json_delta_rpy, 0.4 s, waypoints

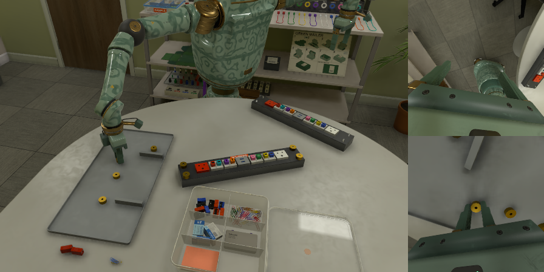R 196 -753 21, -1 0 -100, 97 -25 -1, 22. L 435 293 234, 0 0 -100, 0 -100 0, 110. Base. Camera 1010 -1127 763, -57 56 -61, 69 72 1

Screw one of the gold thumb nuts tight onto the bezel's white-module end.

{"right": {"position": {"x": 0.2, "y": -0.1, "z": 16.5}, "grip": 0.11}, "left": {"position": {"x": 0.0, "y": 0.1, "z": 0.0}}, "base": {"forward": 0.0, "left": 0.1, "turn_left": 0.0}}
